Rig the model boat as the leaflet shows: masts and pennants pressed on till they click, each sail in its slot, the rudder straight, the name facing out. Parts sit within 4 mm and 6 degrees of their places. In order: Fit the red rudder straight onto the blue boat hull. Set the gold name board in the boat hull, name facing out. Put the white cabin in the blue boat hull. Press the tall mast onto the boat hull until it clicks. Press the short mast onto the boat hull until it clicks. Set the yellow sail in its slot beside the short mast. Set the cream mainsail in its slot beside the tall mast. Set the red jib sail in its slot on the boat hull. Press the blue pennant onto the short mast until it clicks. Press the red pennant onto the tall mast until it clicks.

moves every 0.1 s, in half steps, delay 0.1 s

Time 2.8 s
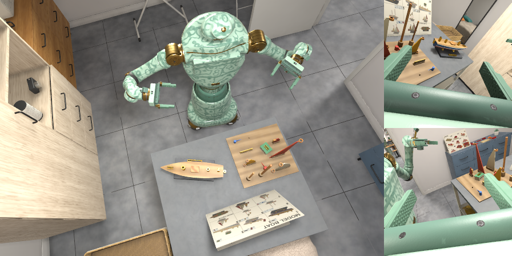C567 R468765404599511496495502400110e393804459 L607772423441513421421472554110e640826505

hold
R500496502 L500496502
R500488502e500490500 L500488502e502486506
R500478502e502480502 L500478502e502474512
R500470504e500470504 L498470504e502464514
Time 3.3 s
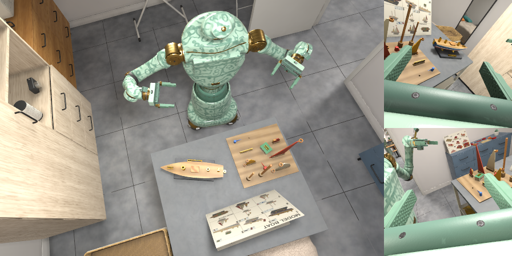C567 R468763404599511496495502400110e393804459 L607770423441513421421472554110e640824505

R500462502498500500500e500460504 L500462502e504456514
R500454500e498452502 L500454500498500500500e506448512
R500446502e496446500 L500446502e512442508
R500452502e498450502 L500452502e510448506
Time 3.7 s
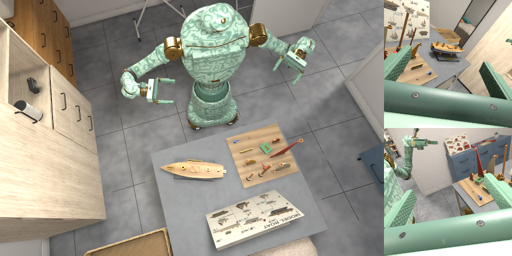C567 R468754405599511496495501400110e393795460 L606760424440513421421472555110e642815508

R500462500e500458504 L500462500e502456508
R500464500e500458506 L500464500e500458508
R500460500e500456504 L500460502e502454508
R500456500e500454504 L500458500e504452506
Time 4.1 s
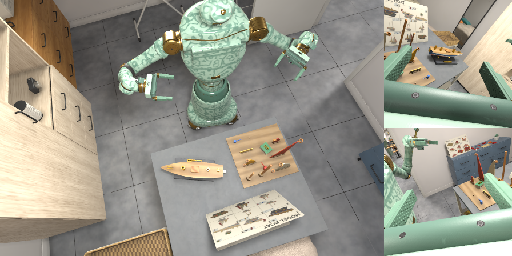C567 R468745405599511496495502400110e392785460 L606751424441513421421472555110e643804509

R500460500e500456504 L500460500e502454506
R500464500e500458506 L500462500e500456508
R500460500e500456504 L500460500e502454508
R500458500e500454502 L502456500e504452506
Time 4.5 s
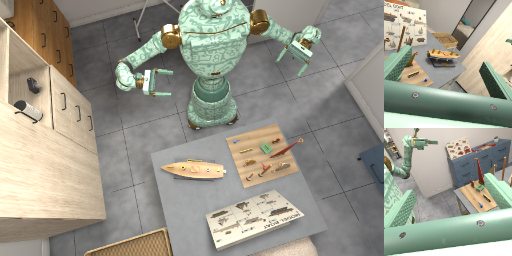C567 R468736405599511496495502400110e392775461 L606742424441512421421472555110e643794511

R500460500e500456504 L502460500e502454506
R500460500e500456504 L500460500e502454506
R500462500e500456504 L500462500e502456506
R500462498e500458502 L500462500e502456506
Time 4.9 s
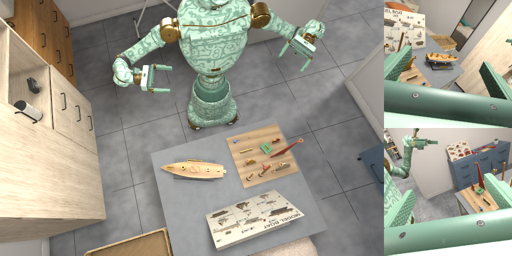C567 R468727405599511496495501400110e392765462 L607733423441512421421473555110e644783512

R500460498e500458500 L500460500e502456506
R500460500e500458502 L500460500e502454506
R500462500e500458504 L500464500502500500500e500456506
R500460500e500456502 L500462500e500454506
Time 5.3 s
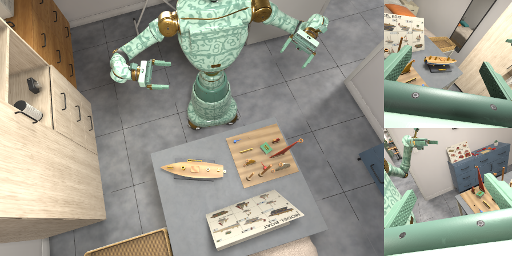C567 R468718405599511496495502400110e392755462 L607725423441513421421472555110e645774513

R500458500502500500500e500454502 L500458500e502452506
R500458500e500454502 L500456500e504452506
R500462500e500458502 L500462500e502454508
R500470498e500462506 L500470500e498462510
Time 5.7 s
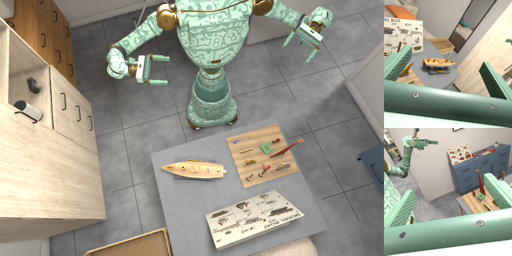C567 R468709404599511496495502400110e393745462 L607716423441513421421472555110e645763515

R500482498e500472506 L500480500e496472510
R500490500e500486504 L500490498e500484508
R500496500
hold
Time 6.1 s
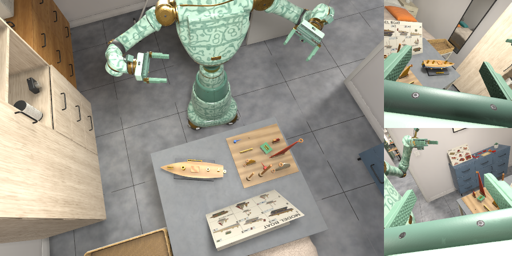C567 R468706404599511496495502400110e393739463 L607712423441513421421472555110e645757517

hold
L500498502
hold
B502500504
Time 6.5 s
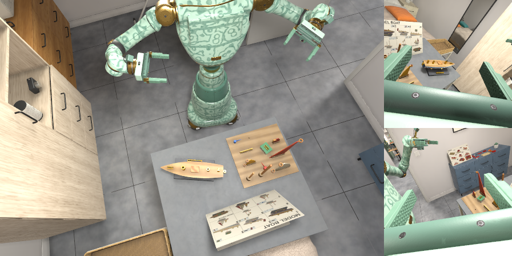C567 R468706404599511496495502400110e393739463 L607712423441513421421472555110e645757517

B506499513
B511499525
B516498536
B521498547
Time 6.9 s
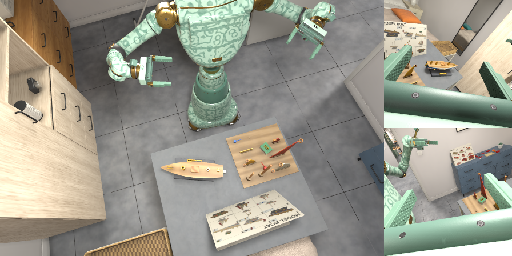C567 R474706398599511501501502400110e395739456 L611712425445513417418472550110e645757519

B525498556
B528498563
B530498567
B531498569
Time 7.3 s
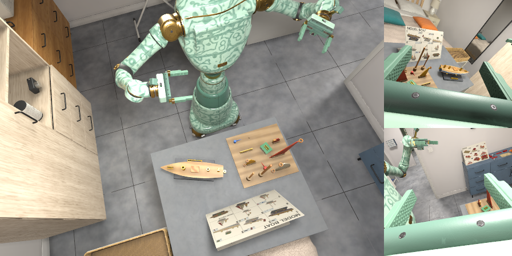C567 R495706381598511519518502402110e406739425 L626712431460513409411472535110e643757529

B531498568
B530497566
B527497560
B524498552
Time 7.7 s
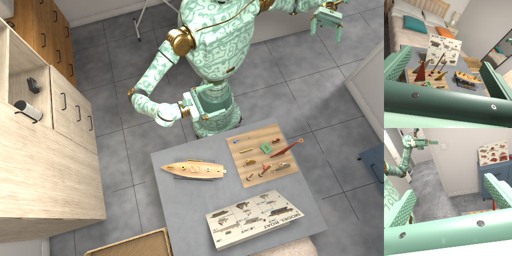C567 R524706365592511538538503408110e428739390 L642712441480513403405472516110e637757541

B519499543
B514499532
B509499520
hold
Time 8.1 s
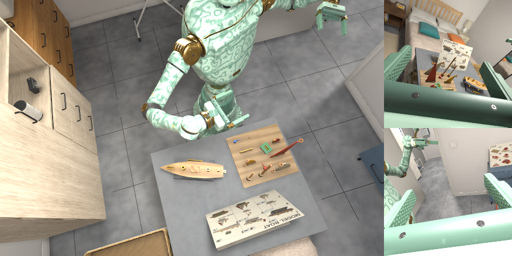C567 R542706359587511549549503413110e445739371 L650712448491513401404472505110e633757548

hold
hold
hold
hold
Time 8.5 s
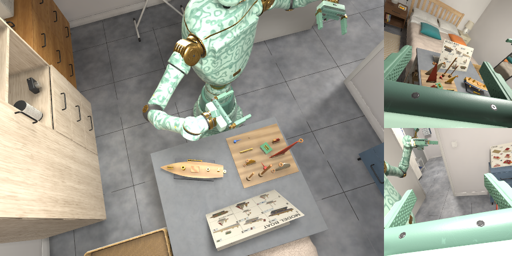C567 R542706359586511549549502413110e447739369 L650712449492513401404472504110e633757549

hold
hold
hold
R500500500
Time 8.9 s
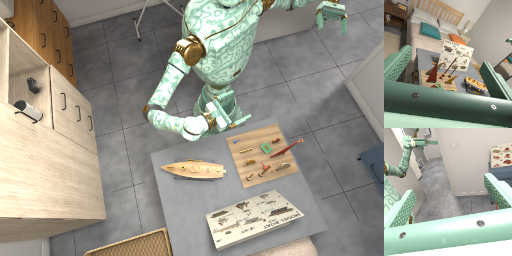C567 R542706359586511549549502413110e447739369 L650712449492513401404472504110e633757548

hold
R502504500
R512522502498502502500
R524544503498502506500
R538570505496504510500
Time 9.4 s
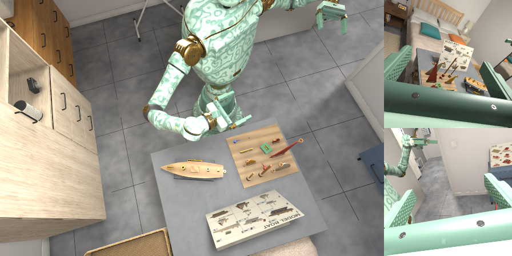C567 R543708359587512549549502413110e447740369 L650712449492513401404472504110e633757548

R548588505494504510500
R552596505494504512500
R552598507494506512465
R552598507494506512500
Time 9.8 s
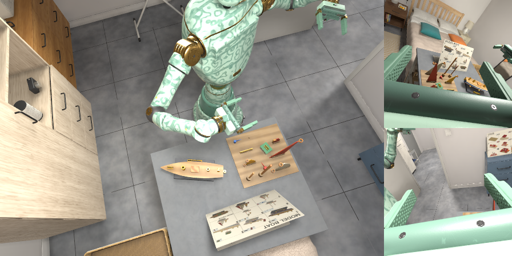C567 R553726360586520546546503411110e450745370 L650712449492513401404472504110e633757549

R552598505492506514460
R554598505492506514460
R554600505494506512460
R552600505494506512484
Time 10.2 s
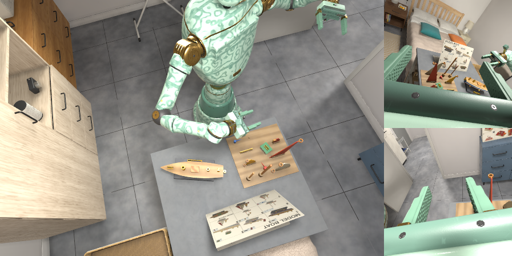C567 R565748361586531541543503410042e456751370 L650712449492513401404472504110e633757548

R552598505492508514500
R552598505492508514500
R554598505494506512500
R554598503494506512500
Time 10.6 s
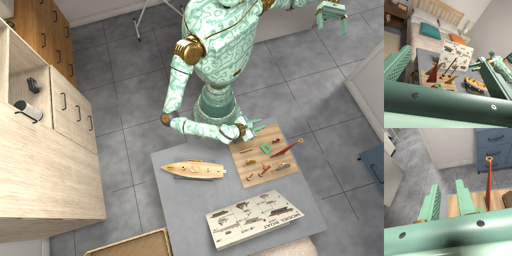C567 R577770362584541536538503408026e465758370 L650712449492513401404472504110e633757548

R552598503492506514500
R552600503492506514500
R552598503492508512500e560534519
R552598503492508512500
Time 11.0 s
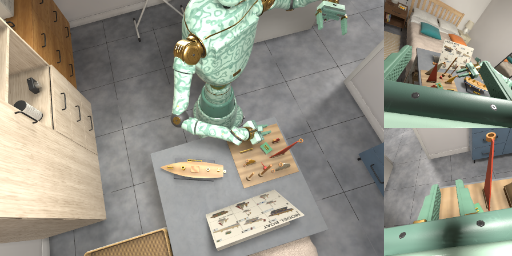C567 R588792363581550531535503406026e477765372 L650712449492513401404472504110e633757549

R552600505494508514500
R552596503494506514500
R548588501492506512500
R536570501494506510500
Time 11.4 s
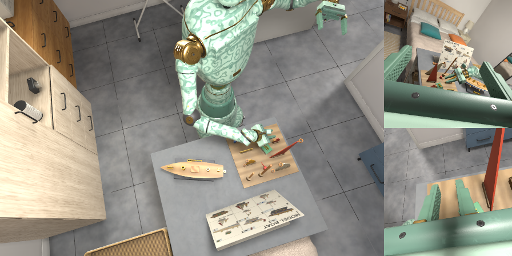C567 R600814365577558526531502405026e492771377 L650712449492513401404472504110e633757549

R524548499496504506500
R512524498
R504508500498502502500
R500500500
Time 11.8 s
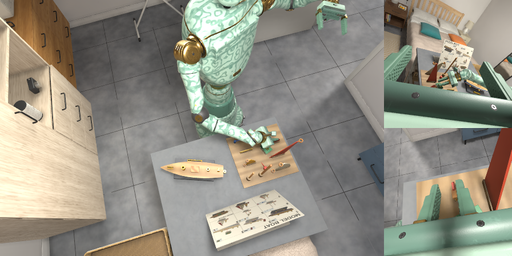C567 R606825365575563523529501404026e501773380 L650712449492513401404472504110e633757549

hold
hold
R502502500
R510514500
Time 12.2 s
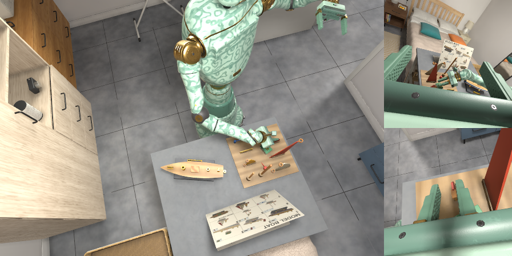C567 R606825365574563522528500404026e501772380 L650712449492513401404472504110e633757548

R520526502502502502500
R524530503
R526528505
R526524505
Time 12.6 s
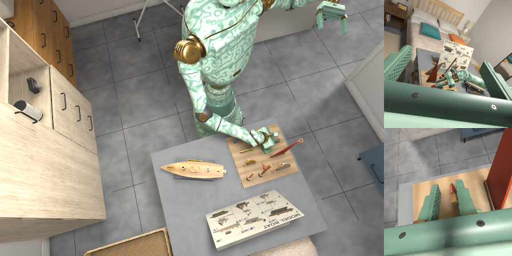C567 R609830366574564522527502404026e506773382 L650712449492513401404472504110e633757548

R524522507
R514514504
hold
hold
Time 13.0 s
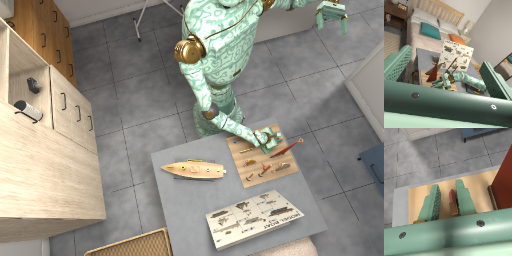C567 R614834367574564522527502404026e514772385 L650712449492513401404472504110e633757548

R498500500500500500474
hold
hold
hold
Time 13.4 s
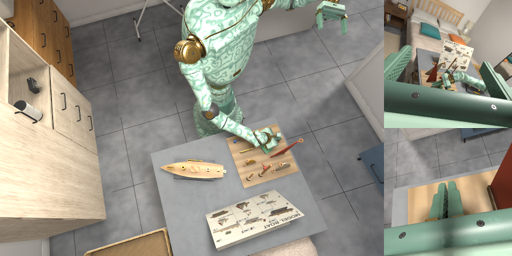C567 R614834367574564522527502404003e514772385 L650712449492513401404472504110e633757548

hold
hold
R500480502
R498460502
R488452500500500500500
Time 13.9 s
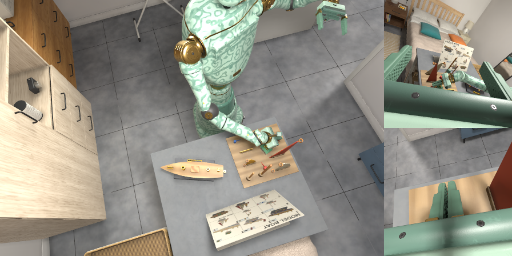C567 R614832367574564522527501404003e513772384 L650712449492513401404472504110e633757548

R476452499500502500500
R452454495502504500500e432504482
R432452492502506500500
R418454488502508498500
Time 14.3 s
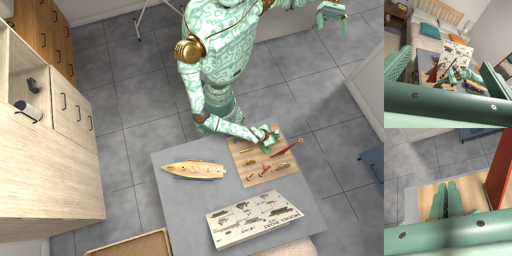C567 R606821366574564519524501403003e502772380 L650712449492513401404472504110e633757548

R410458480502508498500
R407466468502508500500
R409476458500510500500
R413486448500512500500
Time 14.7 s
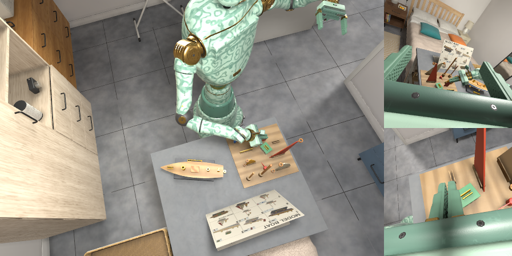C567 R587812360576564514517501401003e480770376 L650712449492513401404472504110e633757548

R413492442502512500500
R413494440500512500500
R413496440500512500500e438476507
R417500440500512500500
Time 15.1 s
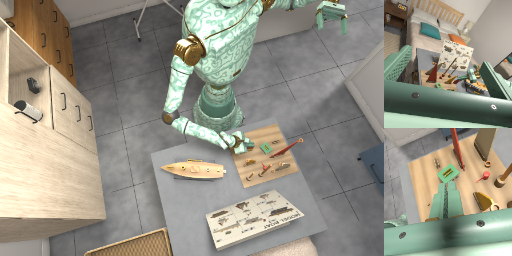C567 R568810348577564507508501400003e464764375 L650712449492513401404472504110e633757548

R419506436500512500500
R424516428500512500500
R430524424500512500500
R440532425500512502500
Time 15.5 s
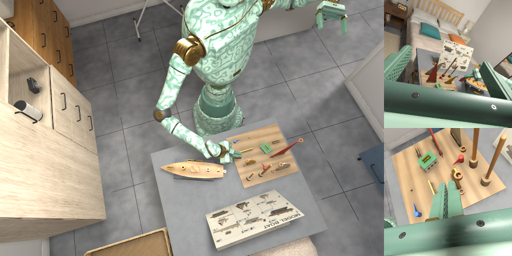C567 R550812333577563500499501400003e454759377 L650712449492513401404472504110e633757548

R452536429498510502500
R469532443498508502500
R479524458500506500500
R489514478
